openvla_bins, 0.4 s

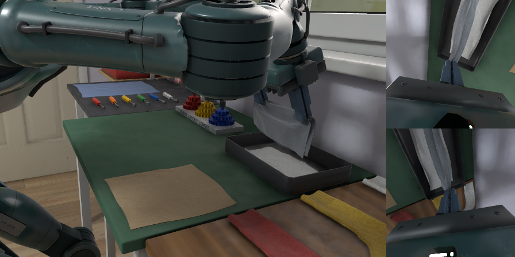R 217 -29 677, 34 82 46, 83 -49 27, 3. L 157 -74 796, 35 81 47, -83 50 -25, 3. Base. Camera 327, 3 -95 -32

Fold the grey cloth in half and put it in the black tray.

161 126 144 131 130 122 0 161 126 144 131 129 122 5 128 128 128
